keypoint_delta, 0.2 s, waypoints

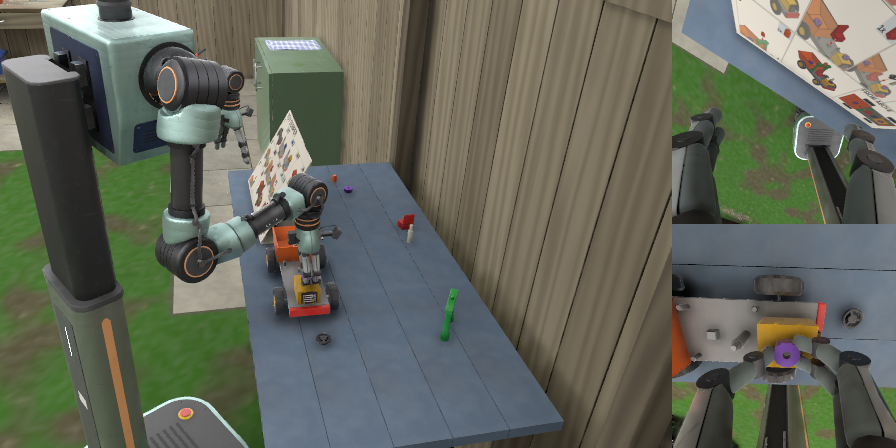R -38 865 1212, 1 100 1, 29 1 -96, 17, tips 0 -17 144, 12 17 145, -12 17 146. L -298 788 1769, 0 100 0, 67 0 -74, 126, tips 0 75 145, 12 -74 147, -12 -74 147. Base. Camera 1778, 2 51 86, 100 -4 0

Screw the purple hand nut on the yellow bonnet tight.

R499506499504499485495499514t500521490i500483493m500482493 L500500500501500500501500500 B500500500
